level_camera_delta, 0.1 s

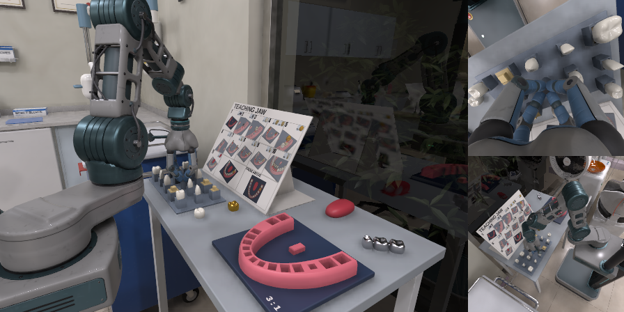R -169 338 866, 0 100 0, 63 0 78, 8, tips 0 -13 157, 13 0 157, 0 14 157, -14 0 157. Base. Camera 383, 0 30 96, 100 0 0

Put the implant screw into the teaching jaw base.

R500500500500500500492t500526482i462500469m500460468r540500469 B500500500
